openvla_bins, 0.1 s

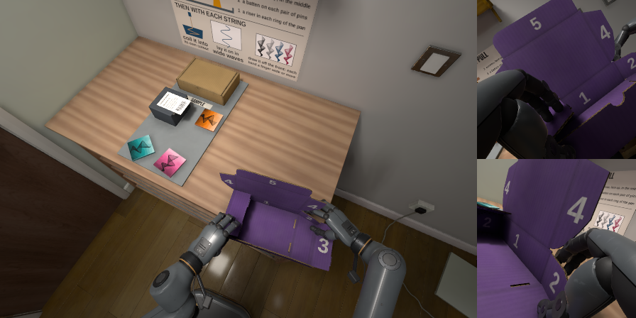R 238 201 727, -50 12 86, -34 -94 -7, 48, tips 19 21 123, 27 86 125, 6 86 124, -16 86 121. L -27 221 681, 41 -1 91, -42 88 20, 44, tips 17 -17 123, 26 -79 125, 6 -76 124, -15 -72 121. Base. Camera 1636, -3 -45 -89

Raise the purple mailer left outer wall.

128 128 127 131 127 124 122 128 125 128 128 129 128 128 128 128 128 129 128 128 128 128 128 128 128 111 128 128 128 128 128 128 128 128 128 128 128 128 128 128 128
